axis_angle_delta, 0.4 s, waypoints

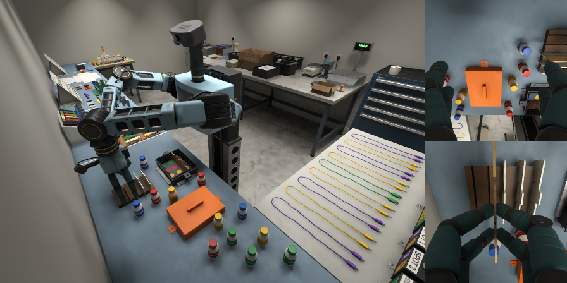R 501 -7 164, 2 0 -100, -100 0 -2, 0, tips 18 -7 129, 19 5 130, -19 5 130, -19 -7 130. L 534 246 305, 0 0 -100, 0 -100 0, 112, tips 19 66 131, 19 -66 131, -19 -66 131, -19 66 131. Base. Camera 563 776 768, -49 -65 -57, -79 62 -3

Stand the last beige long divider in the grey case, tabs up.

right position: -17.3 -0.1 0.3; rotation: -0.12 0.99 -0.06 0.7; thumb: 0.0 2.2 -1.4; index: 0.0 -3.3 -2.5; middle: 0.0 -3.3 -2.5; ring: 0.0 3.3 -2.4
left position: 0.0 0.0 0.0; rotation: 0.31 -0.94 -0.16 0.2
base: 0.0 0.0 0.0
